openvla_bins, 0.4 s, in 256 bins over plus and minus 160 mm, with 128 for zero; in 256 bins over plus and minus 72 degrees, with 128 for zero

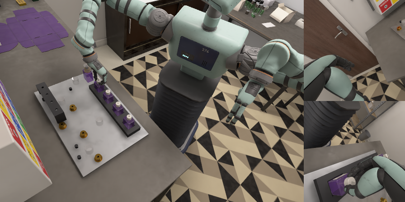R -257 -98 931, -32 61 73, 84 54 -9, 14, tips 12 26 105, 21 52 106, 6 52 105. L 270 31 635, -14 62 77, 49 -63 60, 81, tips 13 10 103, 18 -89 104, 3 -90 105. Base. Camera 784, 14 -62 -77

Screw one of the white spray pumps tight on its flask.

127 128 127 117 180 193 1 128 128 128 128 128 128 128 128 128 128 128 128 128 128 128 255 128 128 128 128 128 128 128 128 128 128 128 128
